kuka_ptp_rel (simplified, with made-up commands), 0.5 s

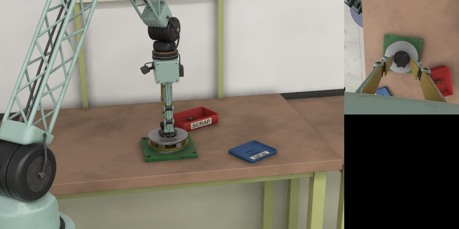R joints -1 33 106 0 41 -126, 763 17 110, 0 0 -100, 80 60 0, 65. Torso joints 226. Base. Camera -859 -988 871, 80 48 -36, 51 -86 -3

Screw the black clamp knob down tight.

PTP_REL {A1 0.01, A2 -0.01, A3 0.00, A4 0.10, A5 -0.02, A6 -35.39}
